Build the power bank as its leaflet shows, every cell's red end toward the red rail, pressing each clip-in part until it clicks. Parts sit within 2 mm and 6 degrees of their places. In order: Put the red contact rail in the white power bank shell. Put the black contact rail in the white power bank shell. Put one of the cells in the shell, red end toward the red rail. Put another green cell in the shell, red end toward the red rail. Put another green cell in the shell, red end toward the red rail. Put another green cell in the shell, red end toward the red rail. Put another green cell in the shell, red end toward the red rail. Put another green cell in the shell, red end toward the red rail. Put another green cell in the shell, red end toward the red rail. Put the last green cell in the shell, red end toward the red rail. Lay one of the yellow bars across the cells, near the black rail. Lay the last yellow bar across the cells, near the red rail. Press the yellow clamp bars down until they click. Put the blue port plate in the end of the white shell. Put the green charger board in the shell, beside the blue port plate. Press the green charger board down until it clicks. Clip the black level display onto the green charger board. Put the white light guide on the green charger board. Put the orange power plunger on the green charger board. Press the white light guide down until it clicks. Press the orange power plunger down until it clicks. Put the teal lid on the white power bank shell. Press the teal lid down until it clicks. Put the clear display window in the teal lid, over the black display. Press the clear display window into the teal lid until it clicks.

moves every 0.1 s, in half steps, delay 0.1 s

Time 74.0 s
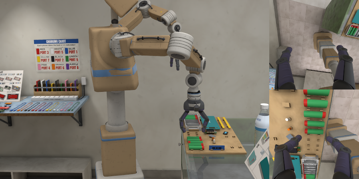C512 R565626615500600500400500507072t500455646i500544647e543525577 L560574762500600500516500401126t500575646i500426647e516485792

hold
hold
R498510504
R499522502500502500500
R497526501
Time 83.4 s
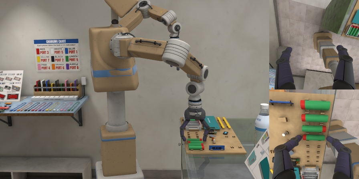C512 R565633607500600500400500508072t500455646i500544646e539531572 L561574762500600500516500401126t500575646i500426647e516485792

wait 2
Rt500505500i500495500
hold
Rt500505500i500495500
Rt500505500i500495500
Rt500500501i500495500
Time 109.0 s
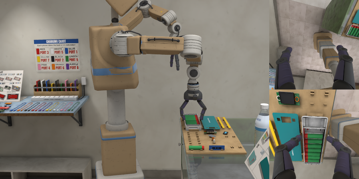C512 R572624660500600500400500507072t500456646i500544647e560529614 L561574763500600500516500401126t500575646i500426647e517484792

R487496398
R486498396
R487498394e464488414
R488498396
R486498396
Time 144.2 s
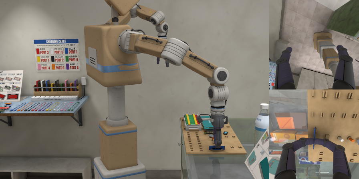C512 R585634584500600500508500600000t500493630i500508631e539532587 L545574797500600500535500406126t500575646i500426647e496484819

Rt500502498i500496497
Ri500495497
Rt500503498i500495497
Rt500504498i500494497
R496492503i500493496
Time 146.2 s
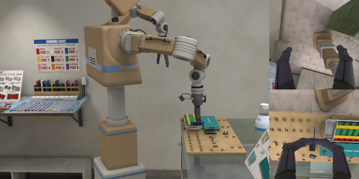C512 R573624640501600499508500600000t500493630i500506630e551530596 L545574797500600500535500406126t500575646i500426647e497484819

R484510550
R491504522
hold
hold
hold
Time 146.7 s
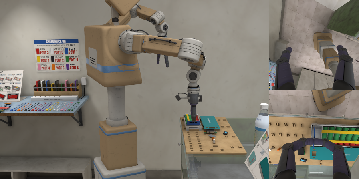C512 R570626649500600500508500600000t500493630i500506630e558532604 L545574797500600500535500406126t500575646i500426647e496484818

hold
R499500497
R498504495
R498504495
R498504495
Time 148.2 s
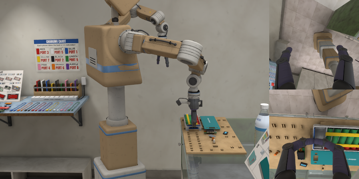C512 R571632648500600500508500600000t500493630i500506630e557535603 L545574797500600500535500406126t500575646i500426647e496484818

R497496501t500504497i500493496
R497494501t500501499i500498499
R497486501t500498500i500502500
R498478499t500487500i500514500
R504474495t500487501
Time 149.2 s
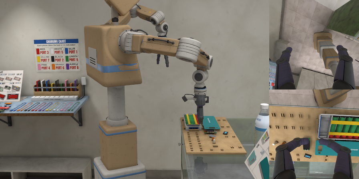C512 R579626642500600500508500600025t500479630i500520630e555532601 L545574797500600500535500406126t500575646i500426647e496484818

R544512468
R534516476
R518510486
hold
hold
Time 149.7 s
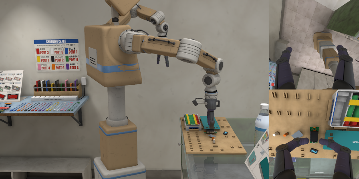C512 R589630635500600500508500600025t500479630i500520630e556533601 L545574797500600500535500406126t500575646i500426647e496484819

hold
R496506503
R497518505
R498520504e509504513
R497518501500498500500
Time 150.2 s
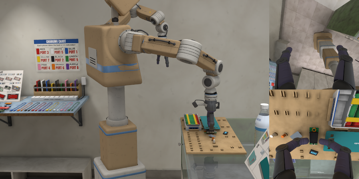C512 R589633635500600500508500600025t500479630i500520630e556534602 L545574797500600500535500406126t500575646i500426647e496484819

hold
R495500502
hold
hold
Rt500506500i500495500
hold
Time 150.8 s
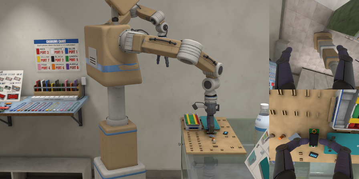C512 R588635635500600500507500600025t500479630i500520630e557534603 L545574797500600500535500406126t500575646i500426647e496483819

Rt500505500
Rt500499499i500499499
Rt500501498i500496498
hold
R497498501
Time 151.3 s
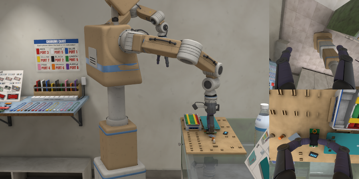C512 R588634635500600500507500600018t500482629i500517630e557534603 L545574797500600500535500406126t500575646i500426647e497483819

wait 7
R497496501
hold
R497494501
R497490501
R496484503
R492474507
R487464509
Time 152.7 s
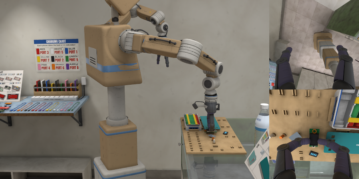C512 R589633635500600500507500600018t500482629i500517630e557534603 L545574797500600500535500406126t500575646i500426647e496483819

R480466515
R472474522
R465482532
R457490539
R450498544499502502500
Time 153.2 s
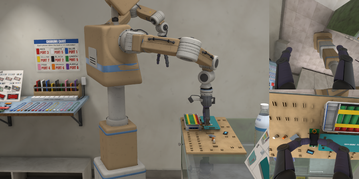C512 R583626640500600500507500600018t500482629i500517630e556531601 L545574797500600500535500406126t500575646i500426647e496483819

R446504547
R450510543
R463512531
R478506518502500501500
hold
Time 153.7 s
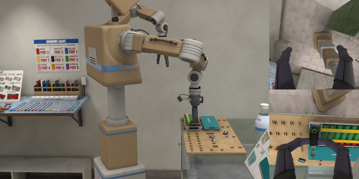C512 R572629651500600500508500600018t500482629i500517630e559534606 L545574797500600500535500406126t500575646i500426647e497483819

hold
hold
hold
R497504501
R496510503
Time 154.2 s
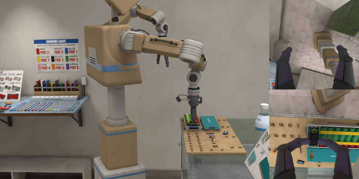C512 R571629652499600500508500600018t500482629i500517630e559534606 L545574797500600500535500406126t500575646i500426647e497483819

R496512503
R497510501
R497506501
R497500501
hold
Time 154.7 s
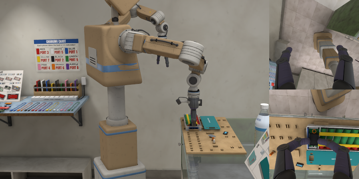C512 R571632652499600500508500600018t500482630i500516630e559536607 L545574797500600500535500406126t500575646i500426647e497483819

hold
Rt500501500i500498500
Rt500499500i500499500
Rt500498500i500502500
Rt500497500i500503500
Rt500498500i500504500
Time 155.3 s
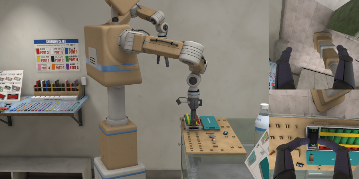C512 R571632652499600500508500600020t500480630i500517630e559536607 L545574797500600500535500406126t500575646i500426647e497483819

hold
hold
hold
R497494501
R497492501
R497492501
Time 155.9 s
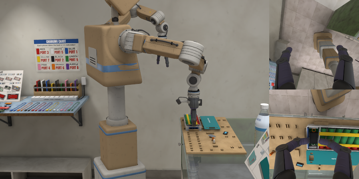C512 R571632652499600500508500600025t500479630i500520630e559536607 L545574797500600500535500406126t500575646i500426647e497483819

hold
hold
hold
R497494501500474500500t500507500i500496500e505492504
R497492501500446500500
R496492503500424500500i500496500
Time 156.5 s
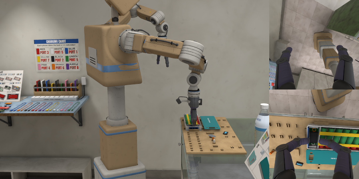C512 R571631652499600500501500600022t500480630i500520630e559535607 L545574797500600500535500406126t500575646i500426647e497483819

R496496500500416500500t500503500i500496500
R497496501500412500500i500496500
R497496501498412499500t500502500i500496500e507492508
R497496501499412497500t500503500i500496500
R497494501501410498500t500503500i500496500
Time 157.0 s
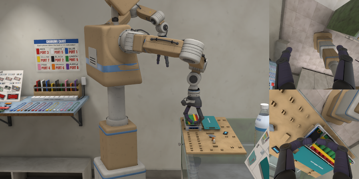C512 R571631652499600500431500573010t500487630i500513630e560534607 L545574797500600500535500406126t500575646i500426647e497484819

R497494501500408500500t500504500i500496500
R497496501500416500500t500504500i500496500
R497506501500448500500t500504500i500496500e506496510
R497514501t500504500i500496500
R497516501t500501498i500497498
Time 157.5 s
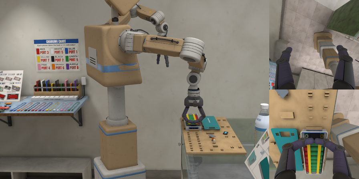C512 R571631652500600500400500509000t500492630i500508630e560532608 L545574797500600500535500406126t500575646i500426647e496484818

R496512500t500507494i500487492
R496510500t500514490i500478484
R497508501t500517487i500474479
R497504501
hold
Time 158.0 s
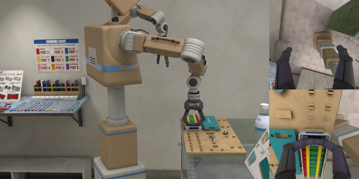C512 R571635652500600500400500508000t500495628i500505629e561534609 L545574797500600500535500406126t500575646i500426647e497483819

hold
R497492501t500513490i500479483
R497482501t500500498i500494494
R496470500t500486502i500513500
R497464501t500480502i500520502
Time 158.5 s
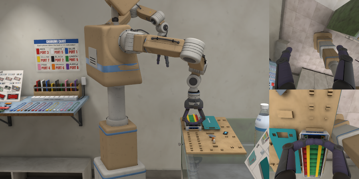C512 R571633652500600500400500508000t500493628i500505628e561533608 L545574797500600500535500406126t500575646i500426647e497484818

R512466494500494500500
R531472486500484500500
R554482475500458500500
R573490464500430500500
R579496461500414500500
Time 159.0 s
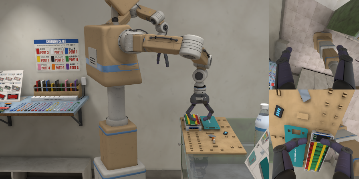C512 R580626647500600500401500485033t500474630i500524630e559529606 L545574797500600500535500406126t500575646i500426647e497484819

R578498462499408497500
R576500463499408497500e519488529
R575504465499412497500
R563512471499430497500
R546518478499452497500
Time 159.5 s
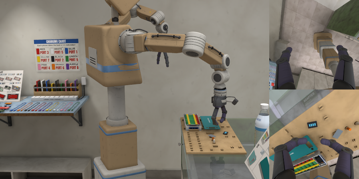C512 R602628637499600500442500418034t500474630i500524631e563527611 L545574797500600500535500406126t500575646i500426647e496483819

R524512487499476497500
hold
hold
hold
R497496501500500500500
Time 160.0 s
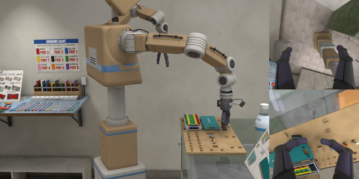C512 R606630634500600500456500410034t500474630i500524631e565529615 L545574797500600500535500406126t500575646i500426647e496483819

hold
R497490505
R497480512
R499474520500498500500
R501480530500496500500
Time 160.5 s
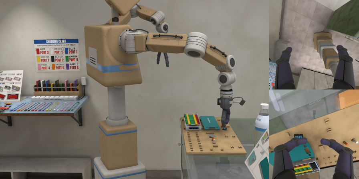C512 R607628636500600500456500410034t500474630i500524631e565528615 L545574797500600500535500406126t500575646i500426647e496483819

R504490542500494500500
R506500547500492500500
R505508545500492500500
R505516540500492500500
R502516528498494499500
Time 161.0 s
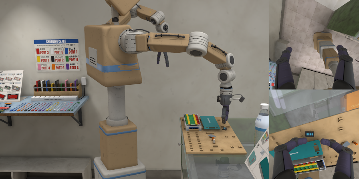C512 R609628646500600500462500408034t500474630i500524631e568528622 L545574798500600500535500406126t500575646i500426647e496483819

R499508515
hold
hold
hold
hold
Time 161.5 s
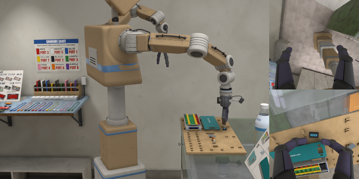C512 R610630649500600500464500407034t500474630i500524631e570530627 L545574797500600500535500406126t500575646i500426647e496483819

hold
R496494498
hold
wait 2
R496512500
R494528499
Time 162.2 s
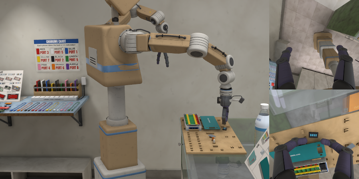C512 R610630649500600500464500407034t500474630i500524631e569529626 L545574797500600500535500406126t500575646i500426647e496483819

R494532499
R496528500
R496516498
R495504496
R495498493
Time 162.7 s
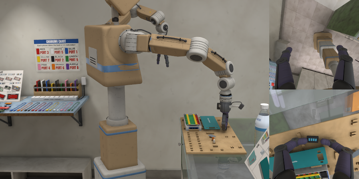C512 R610638648500600500464500407033t500474630i500524631e570534628 L545574797500600500535500406126t500575646i500426647e496483819

R492498494
R496498500
R497498505
Rt500501500
hold
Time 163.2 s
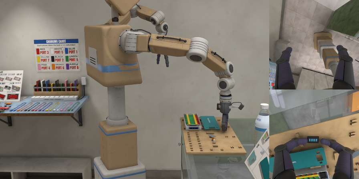C512 R609638647500600500464500407033t500475630i500524631e569534628 L545574797500600500535500406126t500575646i500426647e496483819

hold
Rt500504500i500495500
hold
R496496500500500500500t500504500i500495500
Rt500503500i500498500
Rt500500499i500497499
Ri500496498
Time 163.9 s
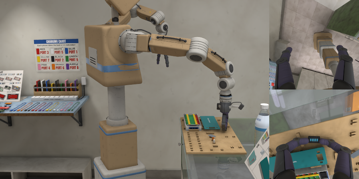C512 R609638648500600500464500407026t500478630i500521631e569534628 L545574798500600500535500406126t500575646i500426647e496483819

Rt500501499i500495498
Ri500497499
hold
hold
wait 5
R496494503
